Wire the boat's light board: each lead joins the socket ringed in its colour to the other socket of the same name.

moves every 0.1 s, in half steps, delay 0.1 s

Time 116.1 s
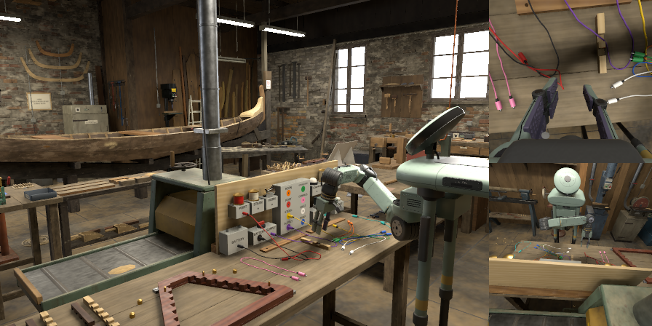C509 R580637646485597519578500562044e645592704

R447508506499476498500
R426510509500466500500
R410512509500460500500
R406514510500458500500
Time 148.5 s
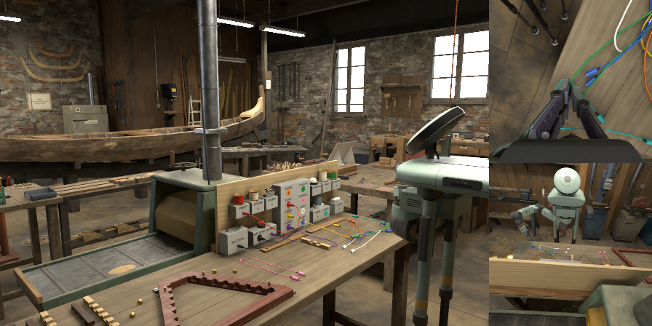C509 R705645726493598484408499538004e748600656

R488400526542496490500e504498489
R472388519552498490500e509518495
R463390516556498491500e507520499
R461386516557498490500e502504499
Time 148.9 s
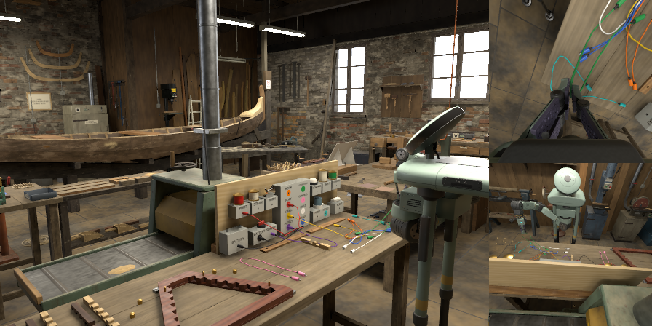C509 R703626731499599511406495535004e749600654

R462386514557500490500e499494498
R462384514559502491500e497492503
R461384516559502494500e494486500
R462388514556502494500e492476494
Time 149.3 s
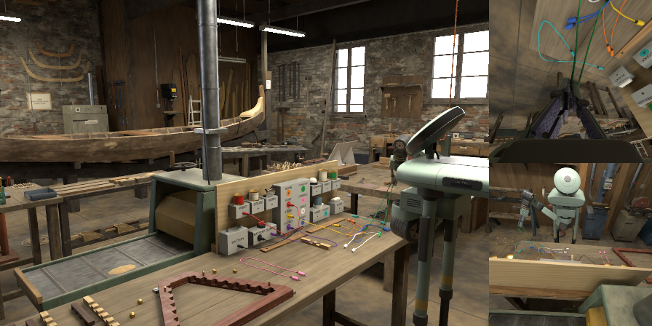C509 R694598735506583555406486530004e748598654

R466394513553504494500e491482502
R468400512550504494500e490494522
R474420509540504497500
R480438507533502498500
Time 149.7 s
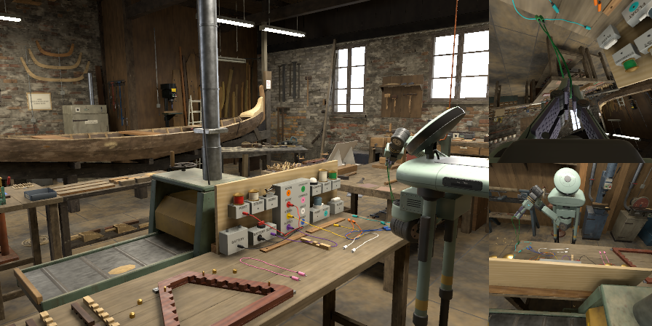C509 R687577737510558581406480526004e746595657

R485458505523502499500e495498510
R490476504513502499500e495502515
R495490504e498504513
R500498500502500499500
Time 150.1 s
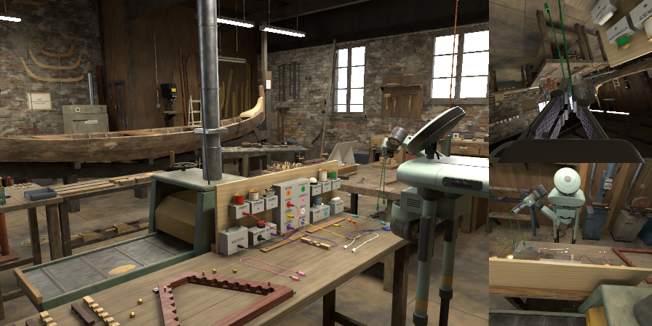C509 R684569738512546588406477525004e745594659

R502500499
hold
hold
hold
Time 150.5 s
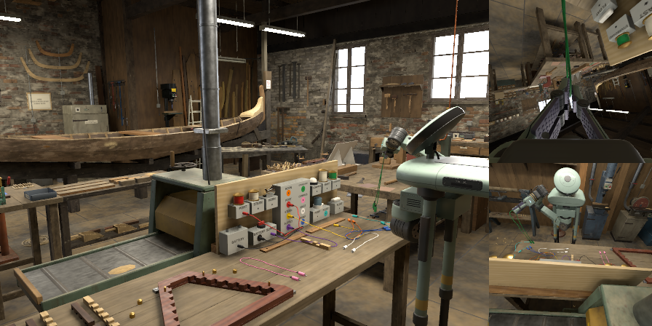C509 R684568738512546588406478525004e745595659

hold
hold
hold
hold
